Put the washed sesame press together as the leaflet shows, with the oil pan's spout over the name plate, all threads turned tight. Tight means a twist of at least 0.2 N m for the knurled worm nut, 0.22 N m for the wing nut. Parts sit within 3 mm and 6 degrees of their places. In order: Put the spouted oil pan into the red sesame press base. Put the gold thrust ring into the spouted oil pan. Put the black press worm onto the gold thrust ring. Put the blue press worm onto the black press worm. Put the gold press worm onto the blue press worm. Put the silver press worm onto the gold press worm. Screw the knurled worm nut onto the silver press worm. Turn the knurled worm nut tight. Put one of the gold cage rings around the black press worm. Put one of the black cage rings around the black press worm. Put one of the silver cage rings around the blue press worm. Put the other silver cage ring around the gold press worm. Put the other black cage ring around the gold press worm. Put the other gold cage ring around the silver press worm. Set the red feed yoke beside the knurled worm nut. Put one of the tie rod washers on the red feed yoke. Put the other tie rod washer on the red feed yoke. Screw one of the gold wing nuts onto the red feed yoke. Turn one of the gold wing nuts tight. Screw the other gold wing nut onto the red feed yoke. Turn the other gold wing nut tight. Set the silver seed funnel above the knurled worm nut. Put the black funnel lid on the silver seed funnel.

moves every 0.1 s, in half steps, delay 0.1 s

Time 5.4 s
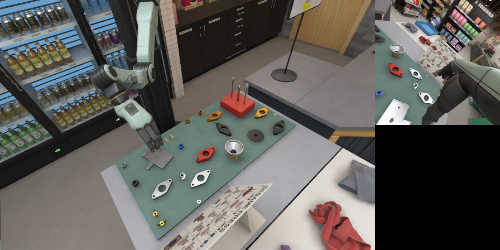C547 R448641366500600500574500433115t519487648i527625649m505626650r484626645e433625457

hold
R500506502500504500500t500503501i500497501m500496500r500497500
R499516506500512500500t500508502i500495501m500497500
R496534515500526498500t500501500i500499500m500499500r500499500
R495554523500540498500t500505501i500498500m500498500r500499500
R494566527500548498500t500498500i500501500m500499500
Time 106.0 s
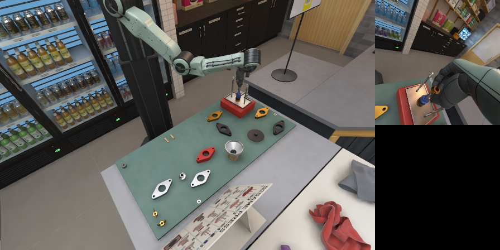C547 R560663476498600509515492599019t519537649i531574650m508575650r486551567e483624472

R498510500
R498508500
R500508500
R500508500
R500506500
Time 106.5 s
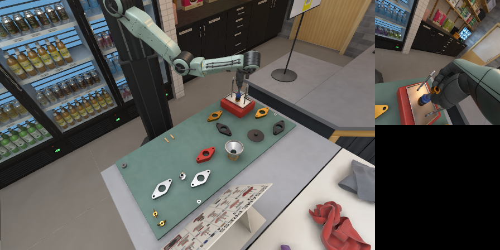C547 R560665476498600509515492599019t519537649i531574650m508575650r486551567e483624472

hold
hold
R500500500
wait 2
R500510500500498500500
R500522500500496500500
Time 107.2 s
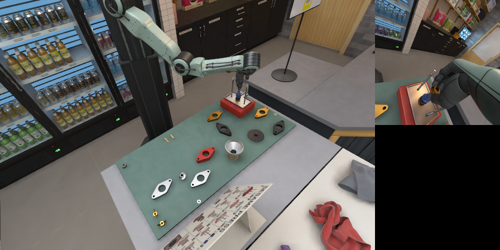C547 R560666476498600509515492599019t519537649i531574650m508575650r486551567e483624472

R500532500500494500500
R500538498500494500500
R500532500498496500500
R500522500t501509498i499496499m499495498
Rt502510498
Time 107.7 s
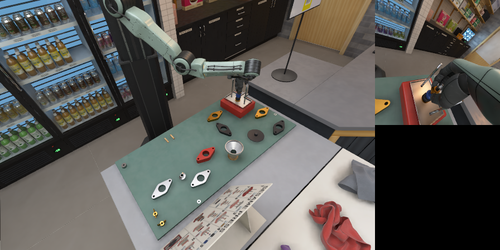C547 R560675476497600508510492599019t519537649i531574650m508576650r486551567e484623472

hold
Rt501509498
R500500500t500507498
Rt500505499i499497499m500497499
Rt500502500i500499500m500499500
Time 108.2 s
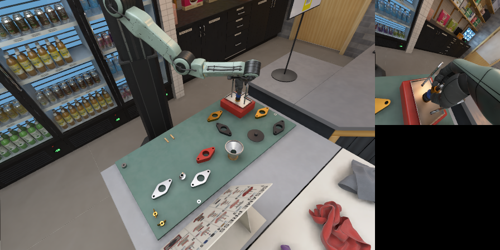C547 R560676476497600508510492599019t520537649i531574650m508575650r486551567e484623472

Rt501500500i500501500m500501500
Rt500500499
Rt500499500i500501500m500501500
R498500500t500499500i500501500m500501500
Rt500497500i500503500m500503500
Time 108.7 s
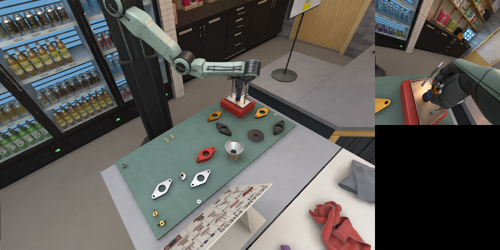C547 R560676476497600508510492599022t520535649i531576650m508577650r486551567e484623472

Rt500494500i500507500m500507500r500499503
Rt500492500i500509500m500509500r500497507
Rt499494500m500506500r500497508
Rr500499507
Rr500500505
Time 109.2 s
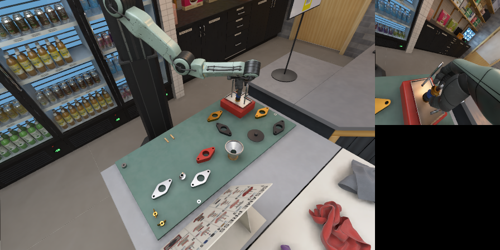C547 R560676476497600508510492599040t520527649i531585650m508586650r486548575e484624472

hold
Rr500500502
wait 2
R500494500
R500482500e502480498
R500466500e502462498
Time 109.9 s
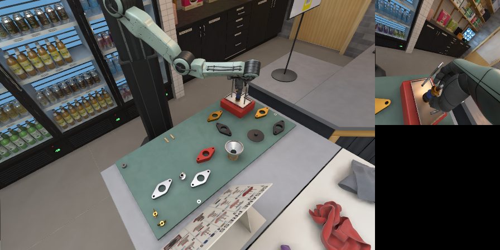C547 R560676476497600508510492599041t519527649i531586650m508586650r486549580e484624472

R500454500e502454498
R498452500e500458500
R500454500e500458500
R500464500e500458500
R500478500e500468500
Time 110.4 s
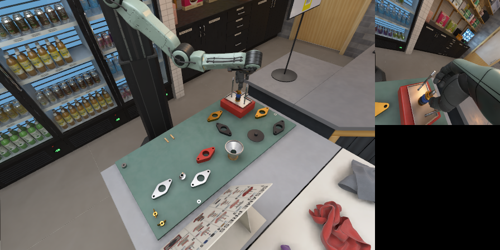C547 R560664476497600508510492599041t519527649i531586650m508586650r486549580e484612472

Re500488500
hold
hold
hold
R492496489500504500500t500499500i500501500
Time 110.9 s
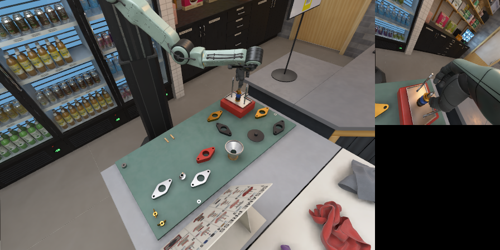C547 R560661476497600508510492599041t519527649i531586650m508586650r486549580e484608472

R483492476500510500500
R466490454500520502500
R453486436500528502500
R443488423500532502500
R441492417500532502500
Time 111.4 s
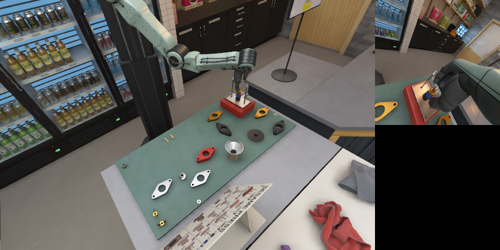C547 R553659467498600508525493597042t519526649i531587650m508586650r486549580e476614469

R441500417500528502500
R443506421500524502500
R453508434501528504500
R463510446501532504500
R465514450500534502500
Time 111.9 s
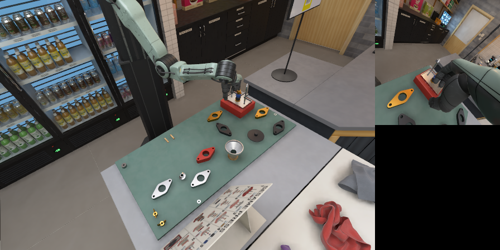C547 R538659445499600510551492586042t519526649i531587650m508586650r486549580e461622463

R460520445500534502500
R453524436500534502500
R448528426500536502500
R445532423500536502500
R445532423500534502500
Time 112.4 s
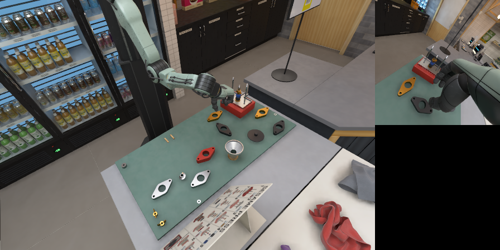C547 R526665428501599511577493564042t519526649i531587650m508586650r486549580e449627461

R446532425500534502500
R446530425500536502500
R445530423501536504500
R443532423501534504500
R446532425498534502500
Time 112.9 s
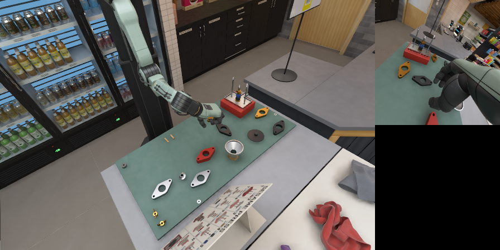C547 R511673407502599512594494534042t519526649i531587650m508586650r486549580e439629458

R446532425498536502500
R446532425500536502500
R446532425500534502500
R445530423498534502500
R447530422498536502500
